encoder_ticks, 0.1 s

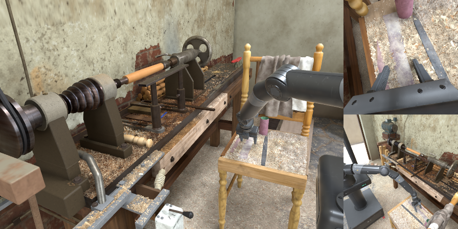R joints -57 89 -26 50 -1 25 63, 666 517 527, 50 -1 -87, -4 -100 -1, 64. Camera -588 290 1206, 80 46 -38, 47 -88 -6
1402,3062,1757,2620,2040,2336,2762,64

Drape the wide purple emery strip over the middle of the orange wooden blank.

1403,3072,1756,2608,2040,2337,2764,64
